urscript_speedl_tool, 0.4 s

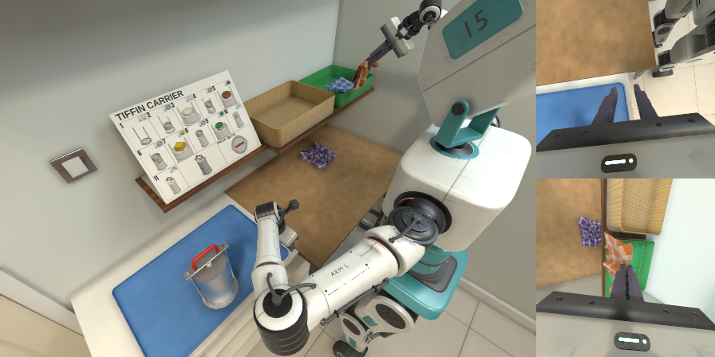R 390 366 1058, -46 75 47, -50 -66 57, 3. L 29 784 483, 22 95 22, 71 0 -71, 39. Base. Camera 900, -3 69 73, 100 5 0

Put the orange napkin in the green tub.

speedl(in_tool([-0.048, 0.134, 0.072, -0.29, 0.03, -0.11]), a=5) # right
rq_move(248) # right
speedl(in_tool([0.000, 0.000, 0.000, 0.00, 0.00, 0.00]), a=5) # left
rq_move(178) # left
set_base([0.000, 0.000, 0.000])
